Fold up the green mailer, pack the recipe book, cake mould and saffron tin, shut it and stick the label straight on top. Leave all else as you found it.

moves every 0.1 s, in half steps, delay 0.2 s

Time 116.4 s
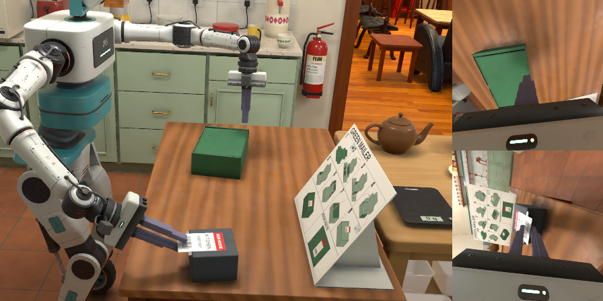C524 R481681520588547512454588494007e371608548 L524665686501598483599497485000e466604746

L502502496500500500500
R486518498
R474514496
R452504494 L500500500
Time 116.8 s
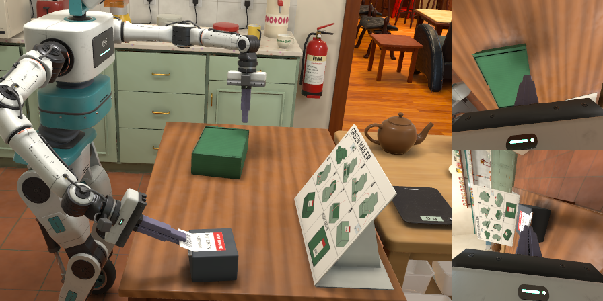C524 R482678520589544512456590494000e370608548 L524665686501598482599496485000e466604746

R432488492
R430462490
R440440492
R458434496
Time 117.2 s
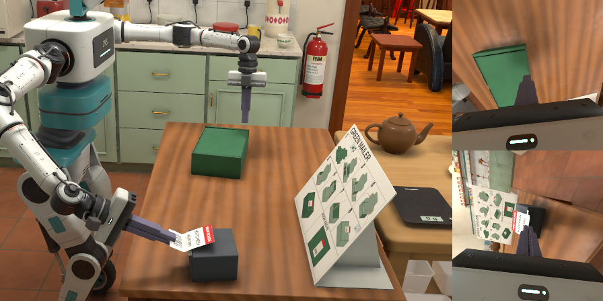C524 R474677519588546512454589494000e364604548 L524665686501598482599496485000e466604746

R478442500
R492466500
R498490500500500500500
hold
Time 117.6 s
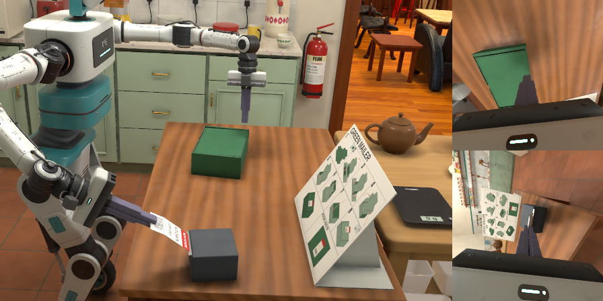C524 R464664518588547512454588494000e353597551 L524665686501598482599496485000e466604746

hold
R518492550500502500500
R534484600500504500500
R539480620500506500500
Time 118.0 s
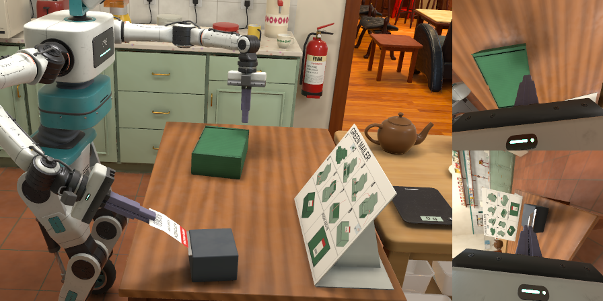C524 R464663518588547512453588494000e352596551 L524665686501598482599496485000e466604746

R535484620500506500500
R531492620500506500500
R529496622500506500500
R529496622500506500500
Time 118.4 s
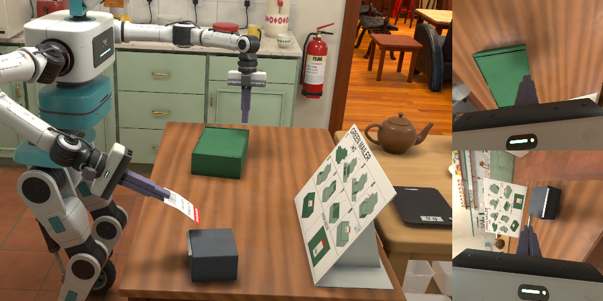C524 R471659542588547508453588495000e348591553 L524665686501598482599497485000e466604746

R527500622502506500500
R525500622502504500500
R529500620500504500500
R540500612500506500500
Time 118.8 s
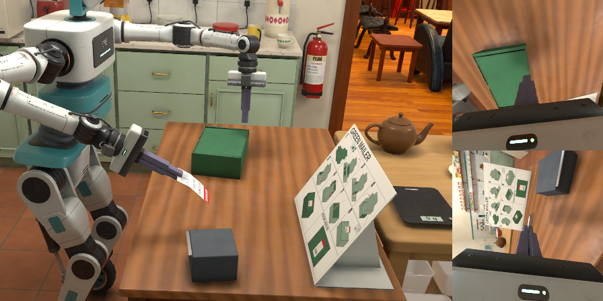C524 R477658569588547503453588498000e352593551 L524665686501598482599496485000e466604746

R554500606500506500500
R558500610500506500500
R553500620500506500500
R537500632500506500500
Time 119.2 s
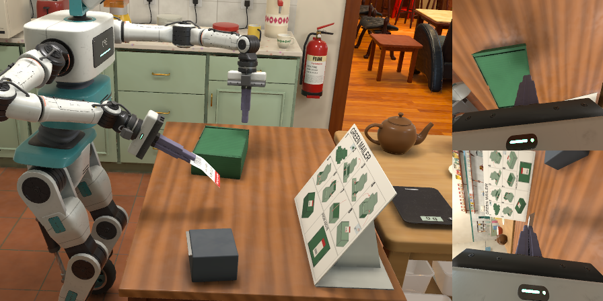C524 R486658594588547500453588500000e371607548 L524665686501598483599496485000e466604746

R519500636500508500500e650586571
R499500632500508500500e636574585
R487498624498506500500
R495500620500506500500
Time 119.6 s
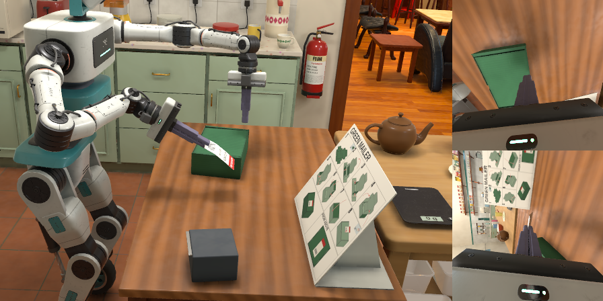C524 R494658623588547496453588503000e402627558 L524665686501598483599496485000e466604746

R513500620500506500500
R523500622500506500500
R525498622500506500500e573516634
R522498610500506500500
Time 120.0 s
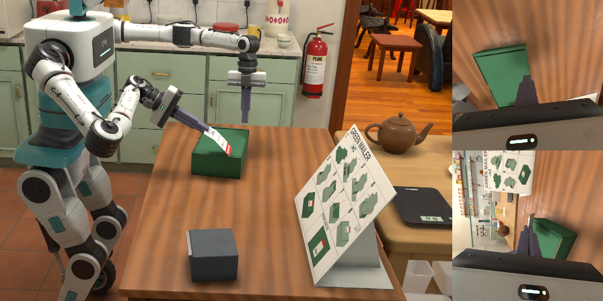C524 R493658649588547491453588505000e426640582 L524665686501598483599496485000e466604746

R518498590
R510500560500502500500
R504500532
R502500514
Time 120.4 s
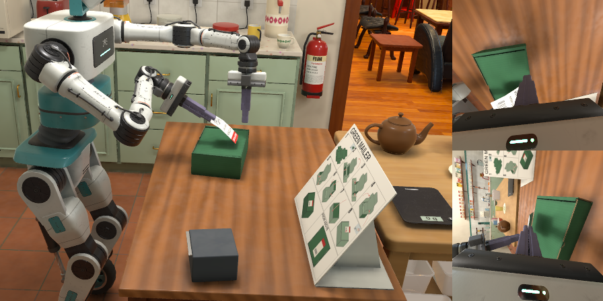C524 R498658673587547486453588507000e438643609 L524665686501598482599496485000e466604746

hold
hold
hold
R504524498
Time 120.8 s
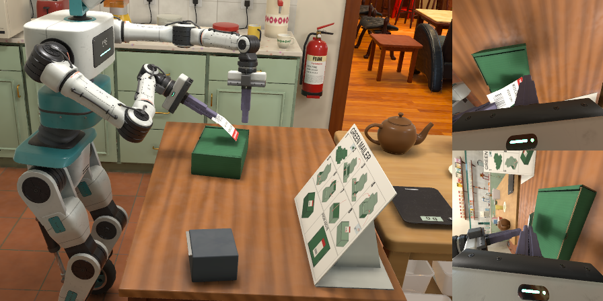C524 R499658678587547486453588507000e439643614 L524665686501598482599496485000e466604746

R506550498 L496504496502500500500
R496556500 L480524476510500494500
R484548504 L460546454518498488500
R480546504 L456552450520498488500e498508470
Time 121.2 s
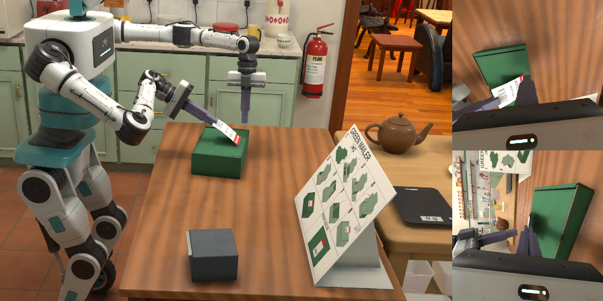C524 R499665677587547486453588507000e438645613 L524666686502599484599496485000e466604746

R482542502 L466548462518498490500e498504464
R488528502 L482542478510500494500
R496510502500498500510 L492536490
L498520498500500500500
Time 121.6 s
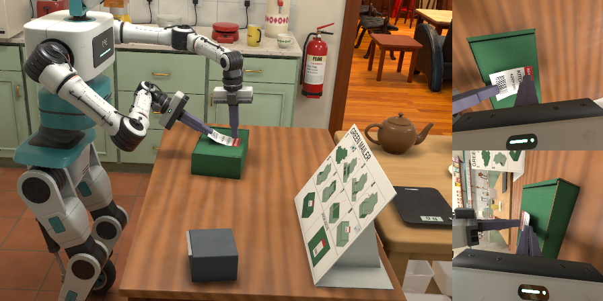C524 R495674678587547486454588507000e434650613 L515677676510599498598490486000e466606740

hold
R500500502
R498498500 L498510500
R490492500e502492502
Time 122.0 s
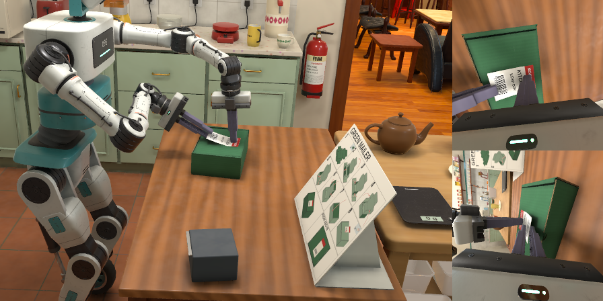C524 R495675678587547487454588507010e434650612 L515680676511599498598489485000e466607739

R478486502
R470478506
R466476498500500504500 L498508500
R478478456504502518500 L496494500
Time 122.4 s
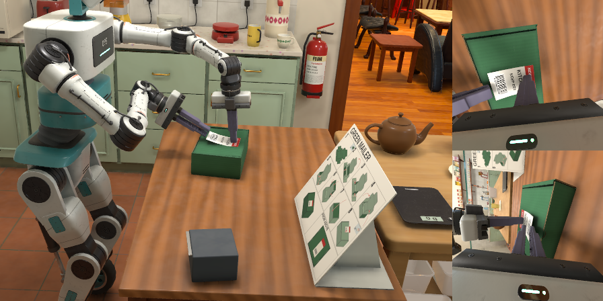C524 R492672679587547487454588507010e434649612 L515680676511599498598489485000e466607739

R494482412506502534531 L486480502500500504500
R498482392506500540500 L464480504502500508500
R496480392506500542540 L446494508502500512500
R496478394506500542540 L456516508
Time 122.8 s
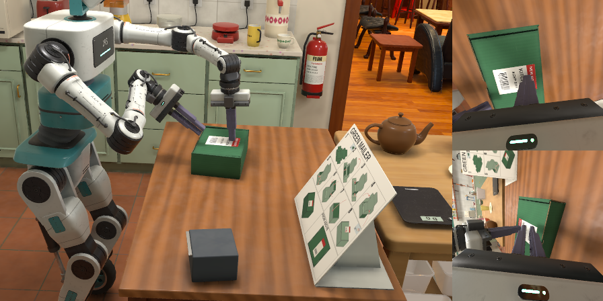C524 R488668666578562488439579510010e433648605 L513677676509600499599491485000e466606739

R496480396506500540540e484448420 L480530506500500504500
R496482406504500536521e488432422 L494524500
R496484422504502532520e490430434 L498508500
R496490450504502522500e492448458 L492492500
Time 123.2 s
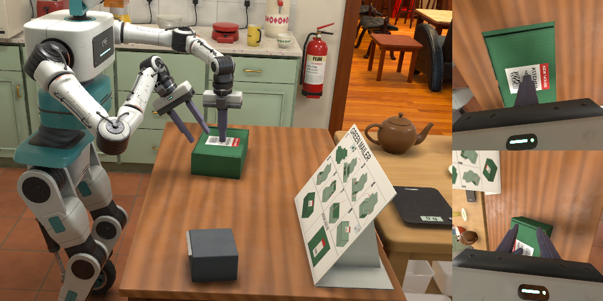C524 R487663643556583492418556512050e429640585 L505680677504600499599496485000e466608743

R498494474502500512500e494470476 L484478502
R498498490 L464478506
L448494508
L462516506
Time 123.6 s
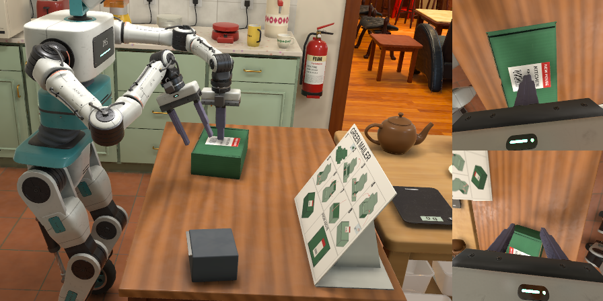C524 R486661633543590494411544513070e427629575 L503677677504600499599496485000e466607744

L484532502
L496526500
L502502502
L516460508500500498500e502472504
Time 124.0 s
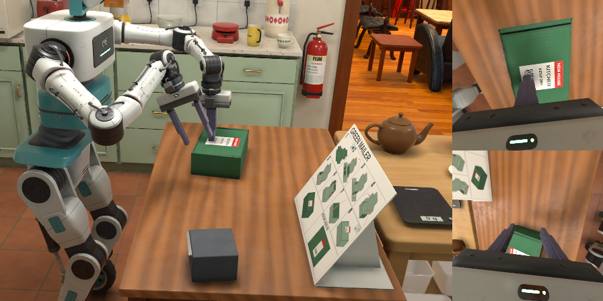C524 R486661633543590494411544513070e427628575 L496680678504600499599496485000e466609749

L532414518500500496540
L540400524498500494540
L542418524498500492540
L532450518500500494540
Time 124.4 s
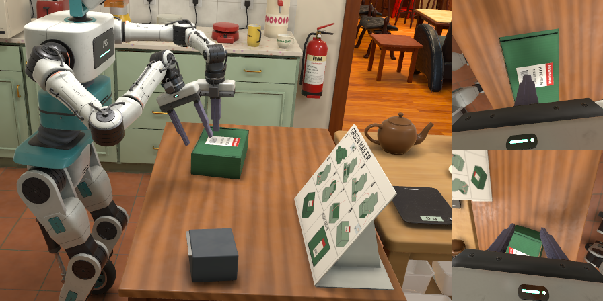C524 R486661633543590494411544513070e427629575 L500668681506600499599494485000e466603750

L518474510500500496540
L508490504500500498540
L502496502500500500540
L500500500500500500529
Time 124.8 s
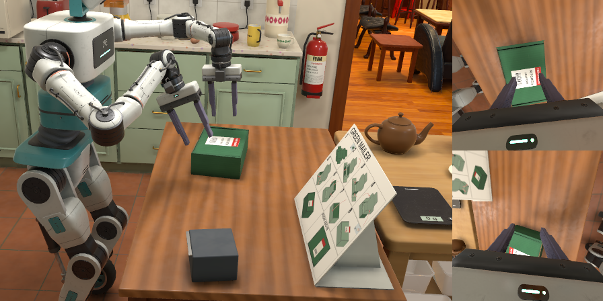C524 R486661633543590494411544513070e427629575 L506659685510599498598489485072e466598753

hold
hold
hold
hold
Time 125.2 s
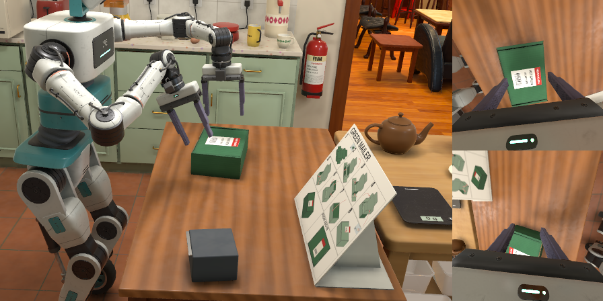C524 R486661633543590494411544513070e427629575 L506658685510599498598489485110e466597753

hold
hold
hold
hold
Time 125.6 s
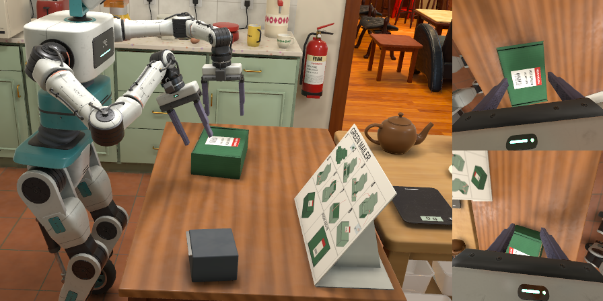C524 R486661633543590494411544513070e427629575 L506658685510599498598489485110e466598753

hold
hold
hold
hold
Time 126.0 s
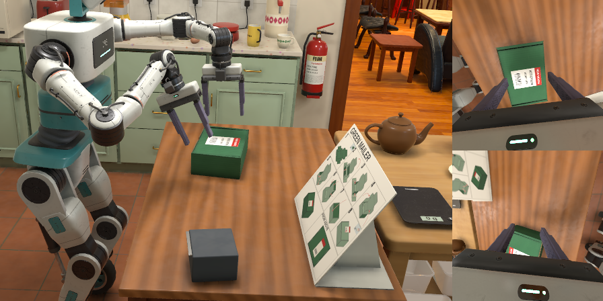C524 R486661633543590494411544513070e427629575 L506658685510599498598489485110e466598753

done
